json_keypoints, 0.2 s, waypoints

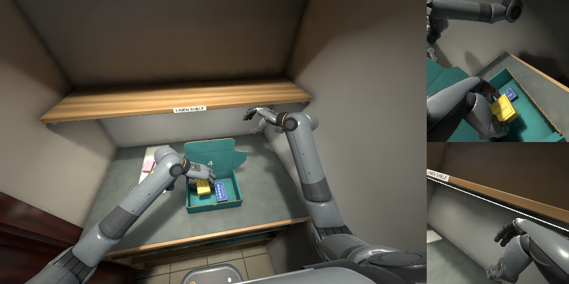R 626 -244 1125, 34 45 -83, 85 23 47, 52, tips 17 13 123, 27 81 125, 6 81 125, -16 81 121. L 444 -4 954, 0 -3 -100, -3 100 -3, 50, tips 17 -16 124, 27 -83 125, 6 -83 125, -16 -81 121. Base. Camera 131 -11 1525, 71 -9 -70, -13 -99 0
{"right": {"points": [585.2, -297.5, 1223.9, 595.1, -251.7, 1107.7, 656.4, -235.4, 1141.7], "thumb": [16.6, 12.5, 123.4], "index": [26.6, 81.0, 125.1], "middle": [5.6, 81.0, 124.8], "ring": [-15.6, 80.7, 121.0]}, "left": {"points": [444.2, -0.5, 1074.2, 443.1, 30.6, 953.1, 445.5, -39.3, 955.3], "thumb": [16.5, -16.2, 123.8], "index": [26.8, -82.9, 125.0], "middle": [5.6, -82.6, 124.8], "ring": [-15.7, -81.3, 121.1]}, "base": [0.0, 0.0, 0.000]}

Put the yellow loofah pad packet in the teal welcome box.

{"right": {"points": [584.9, -297.0, 1224.9, 594.5, -251.3, 1108.7, 655.8, -234.5, 1142.7], "thumb": [16.7, 12.3, 123.4], "index": [26.3, 81.2, 125.1], "middle": [5.6, 80.7, 124.8], "ring": [-15.6, 80.4, 120.9]}, "left": {"points": [443.5, -1.3, 1044.9, 442.8, 23.8, 924.2, 444.9, -32.3, 925.6], "thumb": [17.7, -26.3, 122.7], "index": [26.0, -75.6, 124.7], "middle": [5.6, -79.7, 124.4], "ring": [-15.9, -79.3, 120.9]}, "base": [0.4, 0.0, 0.000]}
